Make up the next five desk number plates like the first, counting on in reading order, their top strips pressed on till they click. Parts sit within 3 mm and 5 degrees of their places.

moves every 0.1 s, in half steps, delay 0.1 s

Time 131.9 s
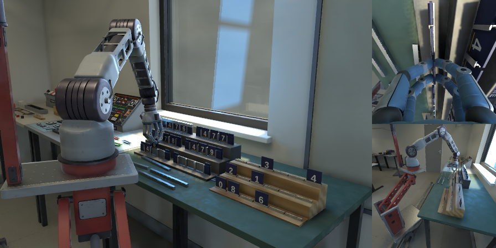C512 R462606635511599489573499569000t518493646i518507646m482507646r482492646e442481572

R505506496517500515500
R504514493515500514500
R504520493512500512500
R503524495508500507500
R502522497
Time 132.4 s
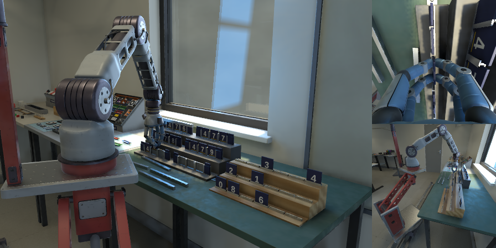C512 R462609634501600500573499569000t518493646i518507646m482507646r482492646e446478570

R499516497
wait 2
R500502500t500505498i500492497m500492497r500508497
R500500500t500499500i500499500m500499500r500500501
Ri500501500m500501500r500499500
hold
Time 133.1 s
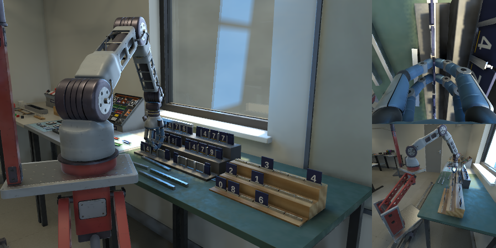C512 R462611634501600501573499569000t518492647i518508646m482508647r482492647e446479570

R500496500t500500499i500501500m500501500r500500499
R501490498t500499499r500499499
R503476495t500495500i500505500m500505500r500495500
R511466486
R531468460
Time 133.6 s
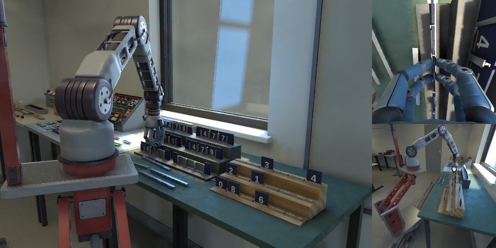C512 R462608633501600501573499569008t518488646i518512647m482511647r482488646e447476568

R549482434m500502500
R560492415
R563496410
R566498409
R566498409
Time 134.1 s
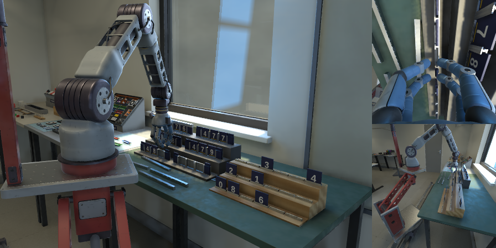C512 R474604617500600501573499569012t518486646i518514647m482514647r482486647e454468560

R566500409
R566500409
R566502409498502499500
R566502409
R565504411
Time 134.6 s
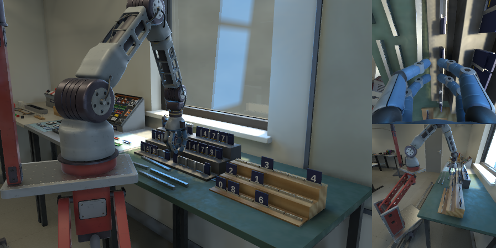C512 R491604593500600501573499568012t518486646i518514647m482514647r482485647e465461549

R565506411
R564506408497500501500
R566504409
R566504409
R565506411
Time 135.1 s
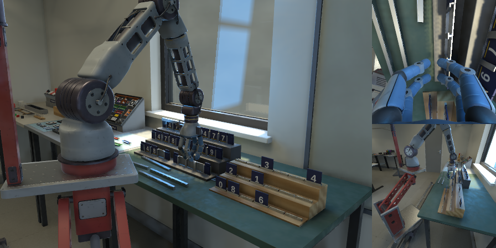C512 R507605570500600500573500568012t518486646i518514647m482514647r482485647e477459537

R565506411
R565506411
R566506409
R565510411
R556524422
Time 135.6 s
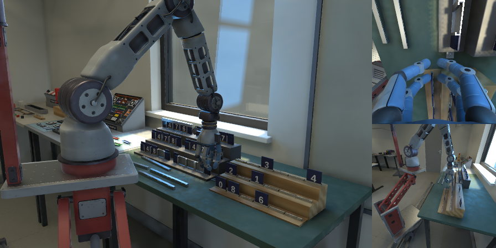C512 R524607547500600500573500568012t518486646i518514647m482514647r482485647e490459524

R543540440
R525548466
R510542487
R500526500
hold
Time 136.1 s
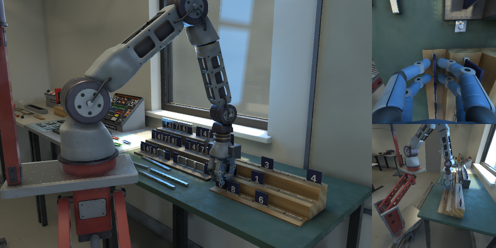C512 R533616534500600500573500568011t518486646i518513646m482513646r482485647e500466518

Ri500502501
Ri500503501m500503501
hold
Ri500504501m500504501
hold
Rm500504501
Ri500504501m500504501
hold
Rt500501500i500501501m500501501r500502500
Rt500504500i500497501m500496500r500505500
R502506504t500504500r500505500
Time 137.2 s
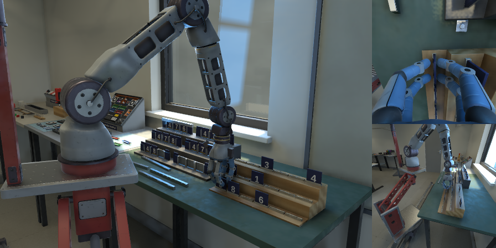C512 R533616534501600500573499568011t518486646i518513646m482513646r482486647e500466518

Rt500504500i500496500m500495500r500505500
Rt500504500i500495500m500496500r500505500
R498508499t500504500i500495500m500496500r500505500
Rt501500500i500499500m500499500r500502499
R498504499t500504498i500495497m500494497r500508496
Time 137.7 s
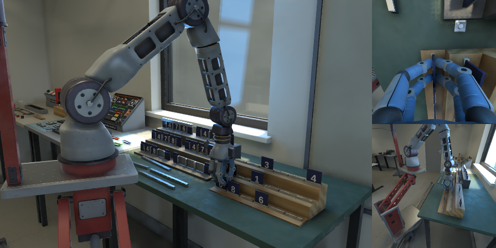C512 R533617534501600501573499568001t518491647i518508647m482509647r482491647e500466518

R497496501t500509496i500489494m500488494r500514493
R497474501t500512494i500485492m500484492r500518491
R498448503499500502500r500517492
R491426515t500510495
R479422532501500503500
